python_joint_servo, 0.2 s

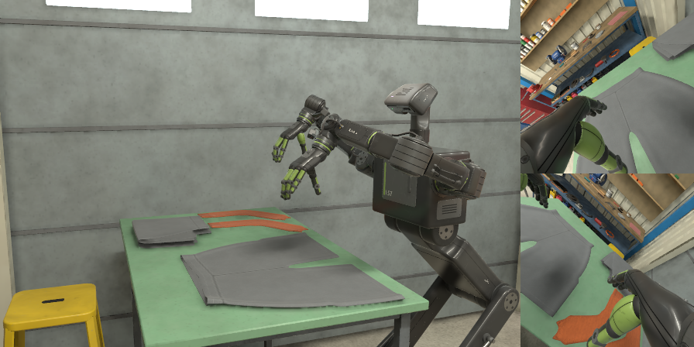R joints 25 106 18 128 -74 85 -139, 319 -329 1101, 0 0 -100, 100 0 0, 96, tips 15 -12 123, 21 106 124, 4 106 125, -13 107 122, -28 104 102. L joints 108 18 -81 101 73 -96 81, 472 -1 1041, 0 0 -100, -100 0 0, 96, tips 15 12 123, 21 -106 124, 4 -106 125, -13 -107 122, -28 -104 102. Torso joints 322. Base. Camera 1208 1246 1329, -43 -89 -16, -90 43 0
right.servo_j([0.440, 1.845, 0.319, 2.230, -1.295, 1.488, -2.422])
right.gripper.move(0.096)
right.move_thumb(0.015, -0.012, 0.123)
right.move_index(0.021, 0.106, 0.124)
right.move_middle(0.004, 0.106, 0.125)
right.move_ring(-0.013, 0.107, 0.122)
right.move_little(-0.028, 0.104, 0.102)
left.servo_j([1.886, 0.315, -1.418, 1.768, 1.271, -1.675, 1.413])
left.gripper.move(0.096)
left.move_thumb(0.015, 0.012, 0.123)
left.move_index(0.021, -0.106, 0.124)
left.move_middle(0.004, -0.106, 0.125)
left.move_ring(-0.013, -0.107, 0.122)
left.move_little(-0.028, -0.104, 0.102)
torso.move(0.322)
base.move(0.000, 0.000, 0.000)

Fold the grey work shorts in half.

right.servo_j([0.439, 1.844, 0.318, 2.229, -1.295, 1.488, -2.423])
left.servo_j([1.885, 0.314, -1.419, 1.766, 1.271, -1.675, 1.413])
base.move(0.003, -0.051, 0.079)
